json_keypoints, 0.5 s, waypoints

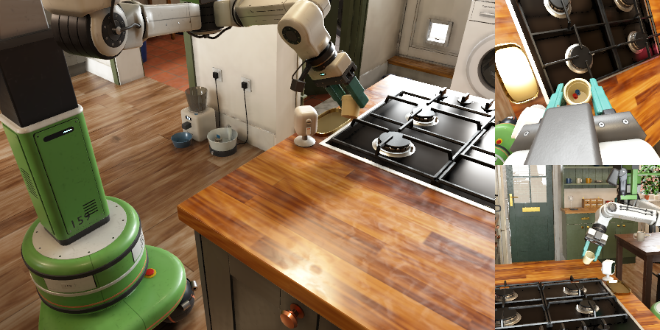R 681 427 133, 43 40 -81, 90 -17 40, 47. Camera 1135 -407 572, -58 60 -55, 73 68 -3
{"arm": {"points": [629.0, 379.4, 229.9, 650.8, 433.0, 119.5, 711.5, 421.6, 146.5]}}

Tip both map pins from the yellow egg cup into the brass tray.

{"arm": {"points": [562.8, 466.7, 207.7, 575.4, 475.0, 85.2, 622.9, 500.3, 105.3]}}
